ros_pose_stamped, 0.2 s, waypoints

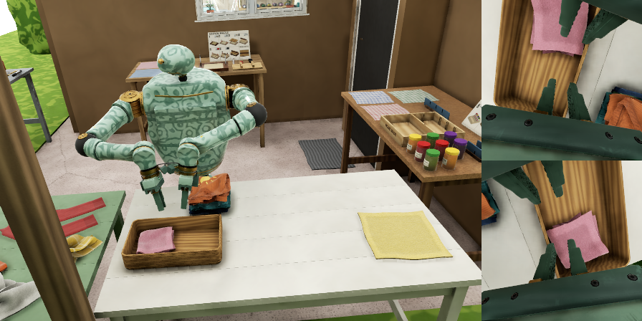R 550 -91 938, 25 19 -95, 97 -6 24, 21. L 552 -6 940, 24 -19 -95, -97 -1 -24, 21. Base. Camera 1699 169 1736, -88 4 -48, 7 100 -5
right_pose: {position: {x: 0.5502, y: -0.0908, z: 0.9381}, orientation: {x: 0.712, y: 0.684, z: 0.158, w: 0.019}}
right_gripper: {position: 0.0209}
left_pose: {position: {x: 0.5523, y: -0.0060, z: 0.9400}, orientation: {x: -0.692, y: 0.705, z: -0.153, w: 0.020}}
left_gripper: {position: 0.0209}
base: {forward: 0.0000, left: 0.0000, turn_left: 0.000}

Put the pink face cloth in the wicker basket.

right_pose: {position: {x: 0.5500, y: -0.0910, z: 0.9382}, orientation: {x: 0.712, y: 0.684, z: 0.158, w: 0.020}}
left_pose: {position: {x: 0.5519, y: -0.0062, z: 0.9403}, orientation: {x: -0.692, y: 0.705, z: -0.153, w: 0.020}}
base: {forward: 0.0035, left: 0.0423, turn_left: -0.003}
